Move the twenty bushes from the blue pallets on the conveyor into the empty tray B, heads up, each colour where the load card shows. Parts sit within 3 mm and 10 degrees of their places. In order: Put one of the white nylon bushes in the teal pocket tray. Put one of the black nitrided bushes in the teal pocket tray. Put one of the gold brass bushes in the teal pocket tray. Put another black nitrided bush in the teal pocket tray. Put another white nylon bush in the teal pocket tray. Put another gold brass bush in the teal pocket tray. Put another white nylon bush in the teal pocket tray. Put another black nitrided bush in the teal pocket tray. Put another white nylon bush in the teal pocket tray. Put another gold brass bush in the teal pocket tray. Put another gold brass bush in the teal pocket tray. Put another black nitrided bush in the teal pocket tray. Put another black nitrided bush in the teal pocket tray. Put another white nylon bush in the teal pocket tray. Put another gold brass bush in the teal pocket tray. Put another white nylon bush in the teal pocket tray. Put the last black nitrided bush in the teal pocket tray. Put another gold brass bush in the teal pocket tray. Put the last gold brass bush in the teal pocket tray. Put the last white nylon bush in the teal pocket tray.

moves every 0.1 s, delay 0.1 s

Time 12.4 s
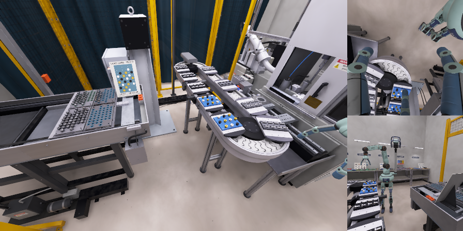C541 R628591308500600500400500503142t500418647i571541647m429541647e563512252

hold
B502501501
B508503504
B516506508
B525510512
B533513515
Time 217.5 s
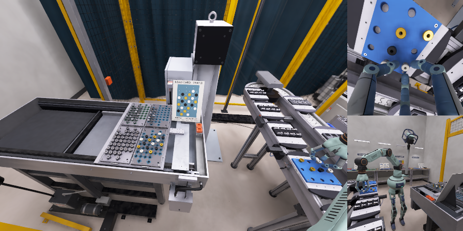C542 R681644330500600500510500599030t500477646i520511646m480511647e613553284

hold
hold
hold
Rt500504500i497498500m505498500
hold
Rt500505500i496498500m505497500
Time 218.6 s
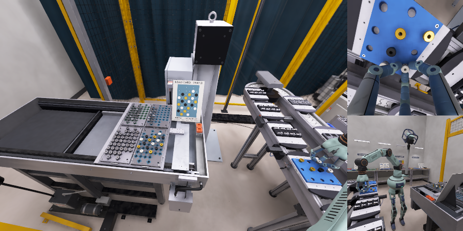C541 R681645330500600500510500599016t500484646i515508646m487508646e614553284

Rt500520488i475485481m526485481
R500497500t500520488m525486482
R500492500t500518490i478487485m521489486
R500486500t500514493i483489489m517491490
R498482500
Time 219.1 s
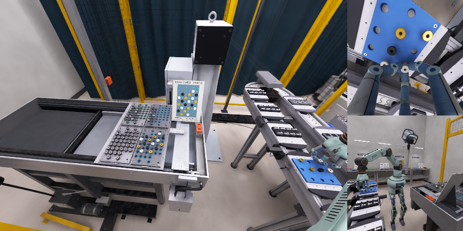C542 R681643330500600500510500599012t500485645i513508645m489506645e613552283

R489481501
R478481502500499501500
R465484503500497501500
R456489504500496500500t500515492i482488488m519490488
R449493505500496500500t500516491i481487487m520489487
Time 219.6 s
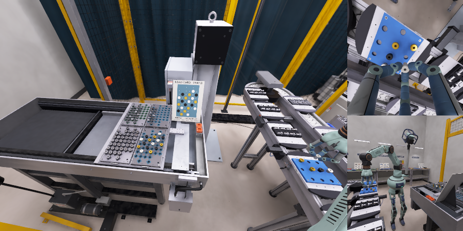C541 R669633331500600500507500600013t500485645i513508645m489506645e606543282

R447495505500495500500t500518490i479486485m522488485
R446496505499494501500t500520488i476485482m524487482
R446497505499494501500m524487483
R446499505500494501500
R445499505500493501500i476484482
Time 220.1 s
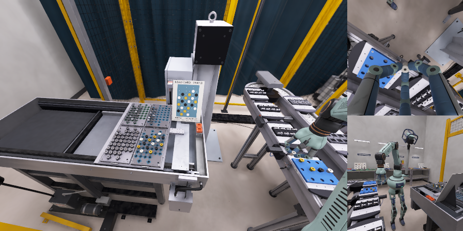C542 R640631334501600500497500600012t500485645i513508645m489506645e588529279

R446500505500493501500
R446501505500493501500
R446501505500493501500
R445501506500492501500
R445502506500492501500
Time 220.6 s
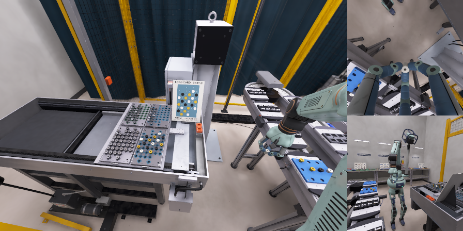C541 R610632337500600500484500599012t500485645i513508645m489506645e573522276

R445503505500492501500
R447503505500492500500
R447503505500492500500
R446503506500492501500t500518490i478484484m521488485
R447504505500492501500t500520489i477484483m523487484
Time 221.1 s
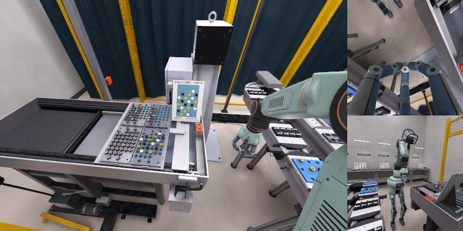C541 R581633340501600500469500595012t500485645i513508645m489506645e562518274

R446504505500492501500t500521488i476483481m524486482
R446504505500492501500
R446504506500492501500m523486483
R446505506500492501500
R446505506500492501500
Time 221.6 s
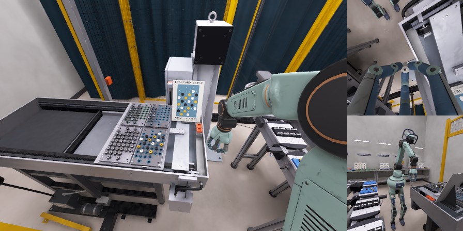C541 R551636343501600500455501589012t500485645i513507645m489506645e552519275

R446506505500493501500
R446505505500493501500
R446506505500493501500
R446506506500494501500
R446506506500494501500
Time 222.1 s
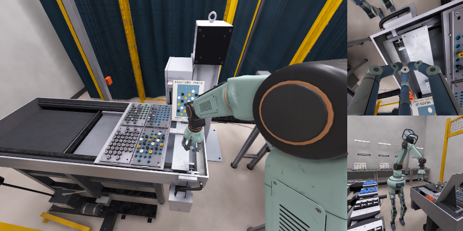C541 R521639346501600500443501582012t500485645i513507645m489506645e542522280

R447507506500494501500
R448507505500495501500
R451508505500496501500i476483482m523488484
R455509504500496501500
R463509504500497501500
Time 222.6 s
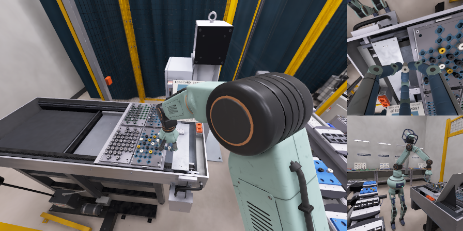C541 R493642349501600499436501576012t500485645i514507645m489506645e528529287

R471510503501498501500
R482510502
R490510501500499501500
R496506501
hold
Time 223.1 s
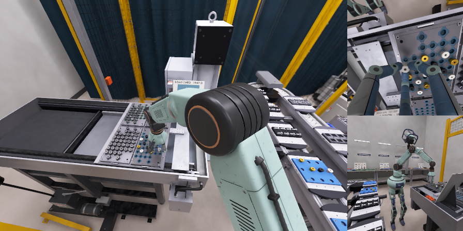C541 R481648350500600500433501574012t500485645i514507645m490506645e521536291

hold
hold
R501506501
R501512501
R500513501
R500511500
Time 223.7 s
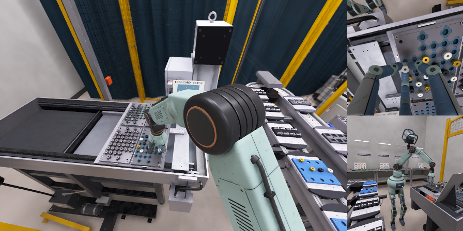C541 R481650351500600500433500574012t500485645i514507645m490506645e520537292

R500509500
R500507500
Rt501520488m522486484
hold
R500500500
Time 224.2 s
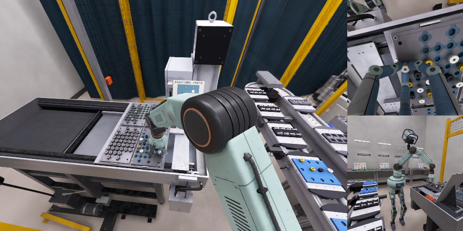C542 R481655351500600500433500574012t500485645i514507645m490506645e519539294

hold
Rt501516491i481486487m517490489
R500502500t500506498i493495497m506497497
R500504500t500499500i501501500m499500500
R500504500t500497500i502502500m497501500
R500501500t500496499i503502499m496502499
R500496500m497502500
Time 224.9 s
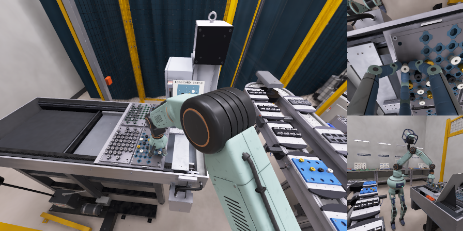C542 R481656351500600500433500574017t500483646i516508646m487507645e519540294

R500492500t500498500i502501500m496503500
R500487500t500498501i502501501m496503501
R503483500t500498501i502501501
R513482498500501500500t500498501i502501501m497502501
R525485496500502500500i501501501
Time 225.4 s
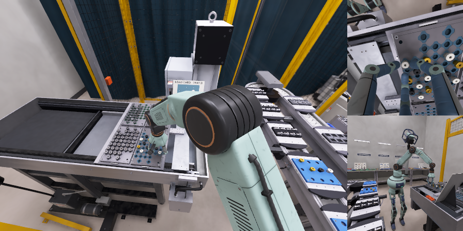C542 R482651351500600500433500574026t500479646i518510646m482510645e520537292

R536487494500503500500
R544489494500504500500
R548491493500504500500
R550492492500505499500
R552493492499506499500
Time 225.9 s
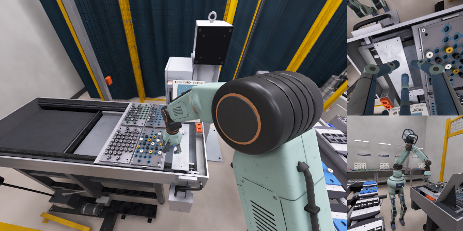C541 R502644347499600500437499578029t500478646i520511647m480511646e532528286

R552493492499506499500
R553493492500506499500
R552493492500506499500
R551494492499507499500
R551494493499507499500
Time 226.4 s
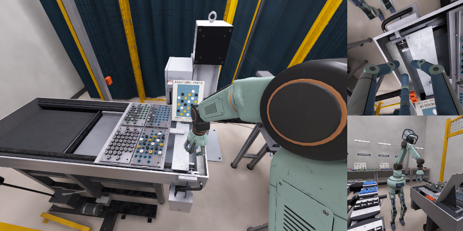C541 R530640343500600500447500585029t500478646i520511647m480511646e545521278

R552494493500507499500
R552494492500508499500
R552494492500508499500
R552494492500508499500
R552495492500508499500
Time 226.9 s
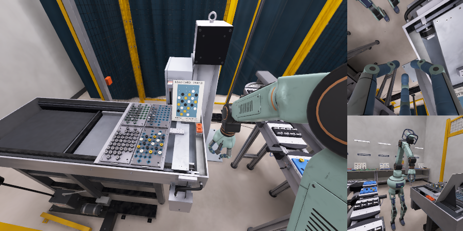C541 R559637338500600500460500591029t500478646i520511647m480511646e554517273

R552495492499508499500
R552495493499508499500
R552496493500508499500
R552496492500508499500
R553496492500508499500
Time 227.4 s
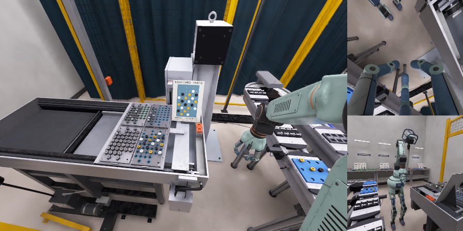C542 R587634333499600500474500597029t500478646i520511647m480511646e563517271

R552497493500508499500
R553497493500508499500
R553497492499508499500
R553498492499507499500
R553499492500507499500
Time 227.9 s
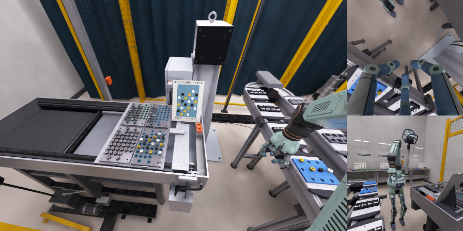C542 R616632329499600500489500599029t500478646i520511647m480511646e573520272

R553499492500507499500
R552500492500506499500
R551501493500506500500
R552503493500506499500
R551504492500505499500
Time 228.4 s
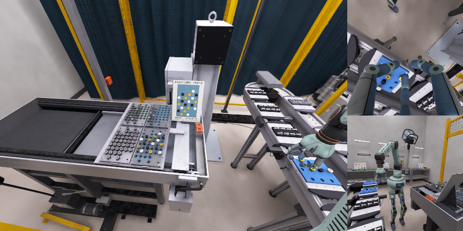C541 R645632324499600500501500600029t500478646i520511647m480511646e588527275

R548505492500504499500
R543507493500504499500
R535509495500503499500
R528510496500502499500
R518510498
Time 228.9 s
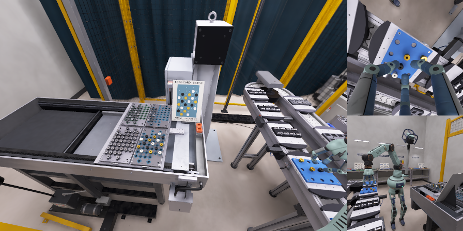C541 R671635320499600500509500600029t500478646i520511647m480511646e605539277

R509510499
R503506499
hold
R500500500500501500500
hold
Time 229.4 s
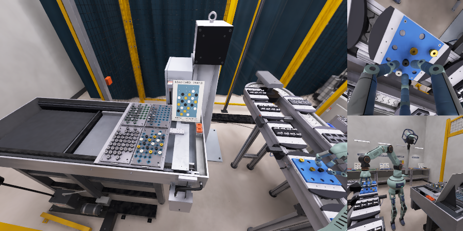C542 R675639319500600500510500600029t500478646i520511647m480511646e608541277

hold
R499508501
R499516500
R500517500
R500512500
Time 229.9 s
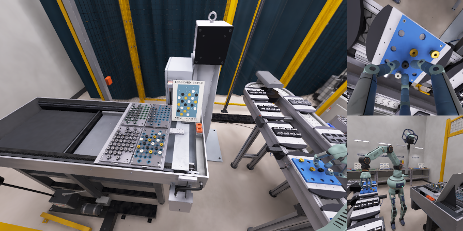C541 R675642319500600499511501599029t500478646i520511647m480511646e608542278

hold
R499501500
R500500500
hold
Rt500505500i495497499m503498500
Ri495497499
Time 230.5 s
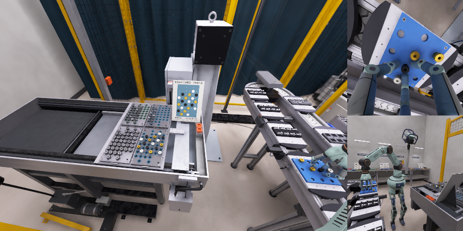C541 R675645319500600500511501599029t500478646i520511647m480511646e609544279

Rt500505500i495498500m504498500
Rt500504500i496498500m504498500
hold
Rt500501500i499500500m500501500
Rt500508496i490494494m509495495
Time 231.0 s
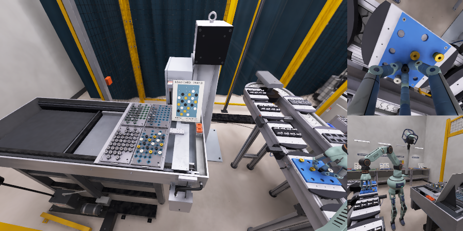C541 R675645319500600500511500599017t500484647i514508647m485509646e609543279

Rt500515492i481489488m518489489
Rt500516491i479487486m520488487
R500496500t500513493i484490490m516491490
R500492500t500511494i485492491m515492491
R500486500
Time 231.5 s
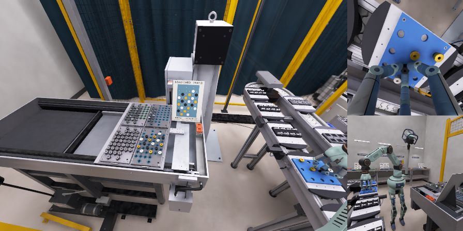C542 R675645319500600500511501599013t500486645i512506645m486508645e609543279

R498482500t500512494m516491491
R489480501500499500500
R476481503500497500500
R464486504500495500500
R455490505500494500500
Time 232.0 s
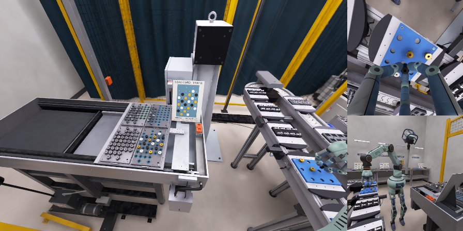C541 R667635320500600500508500600013t500486646i512507645m486508645e600534276

R449493506500493500500t500513493i483491490m517490490
R446494506500493501500t500515492i481490488m520489488
R445496506500492501500t500517491i479489486m522488486
R445497507500491501500t500518490i478488485m523487485
R445498507500490501500
